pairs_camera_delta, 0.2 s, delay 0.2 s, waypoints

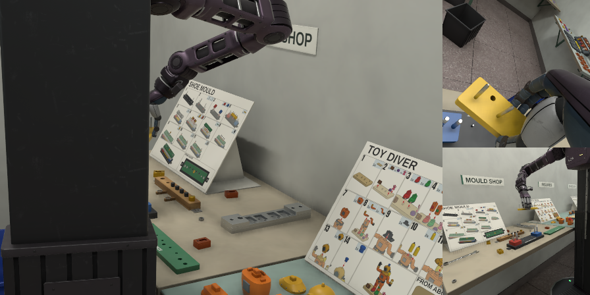R -200 -39 1545, -4 96 27, -100 -5 2, 35, tips 12 14 104, 17 62 105, 3 62 105, -10 62 102, -23 59 92. Base. Camera 594, 4 -96 -27

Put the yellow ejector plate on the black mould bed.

position x=-42 y=+39 z=+42 rotation rx=+1.0 ry=-24.3 rz=-6.7 grip=-14 thumb thumb_x=-1 thumb_y=+16 thumb_z=-3 index index_x=+1 index_y=-8 index_z=-2 middle middle_x=+0 middle_y=-6 middle_z=-2 ring ring_x=+0 ring_y=-3 ring_z=-1 little little_x=+0 little_y=+1 little_z=+0 | base forward=+0 left=+0 turn_left=+0.0
